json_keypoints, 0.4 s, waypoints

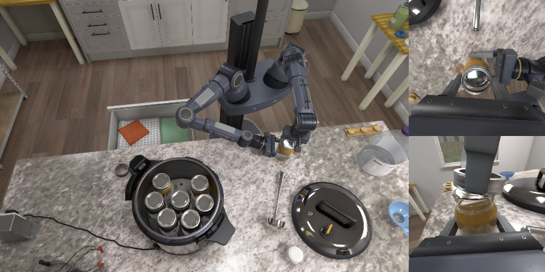R 506 -105 57, 55 80 -24, 83 -56 1, 76. L 512 -120 149, -19 11 -98, -68 -73 5, 69. Base. Camera 940 -763 1168, -51 24 -82, 43 90 -1
{"right": {"points": [440.3, -201.3, 86.1, 466.4, -78.1, 57.2, 545.6, -132.0, 57.7]}, "left": {"points": [534.5, -132.6, 265.7, 481.7, -152.2, 150.7, 542.4, -86.8, 146.4]}, "base": [0.0, 0.0, 0.000]}

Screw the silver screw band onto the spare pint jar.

{"right": {"points": [440.4, -201.2, 86.2, 470.4, -80.9, 56.5, 541.5, -129.3, 56.7]}, "left": {"points": [528.1, -128.4, 262.9, 478.6, -144.6, 147.6, 532.9, -86.2, 143.7]}, "base": [0.0, -0.2, 0.000]}
